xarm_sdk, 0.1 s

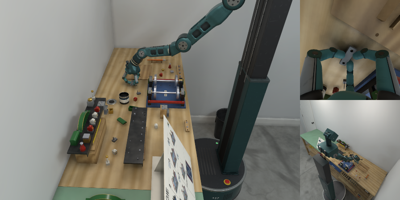R 606 -113 5, 0 0 -100, -100 3 0, 21, tips 0 -22 136, 14 8 136, -15 9 135. Base. Camera 447 1264 854, 3 -81 -58, -100 -4 1
arm.set_servo_cartesian([606.5, -112.6, 5.1, -179.9, -0.1, -91.5])
arm.set_gripper_position(119)
arm.move_thumb(0.0, -22.2, 136.2)
arm.move_index(14.4, 8.3, 135.7)
arm.move_middle(-14.8, 8.5, 135.3)
base.move(0.0, 0.0, 0.0)

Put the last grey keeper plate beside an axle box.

arm.set_servo_cartesian([604.5, -110.6, 28.0, -179.9, -0.1, -91.5])
arm.set_gripper_position(34)
arm.move_thumb(0.0, -17.8, 134.6)
arm.move_index(11.1, 5.7, 133.4)
arm.move_middle(-11.1, 6.3, 133.1)
